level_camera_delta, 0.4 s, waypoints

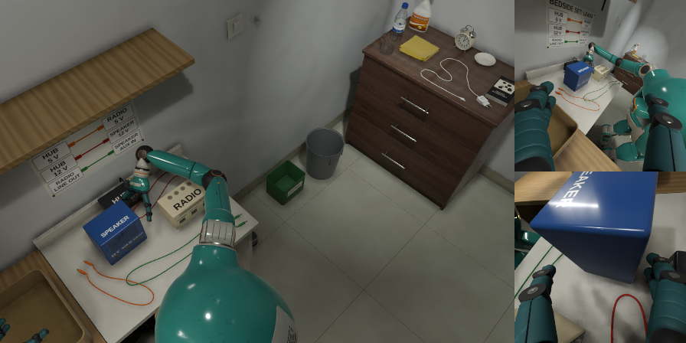R -482 1460 908, -19 62 -76, -90 20 39, 126, tips 0 -75 146, 12 74 147, -12 74 147. L -605 1143 359, 35 30 89, 91 -33 -24, 126, tips 0 75 145, 12 -74 147, -12 -74 147. Base. Camera 1553, 0 80 61, 100 0 0

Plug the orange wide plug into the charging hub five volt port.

R503500498i500500500
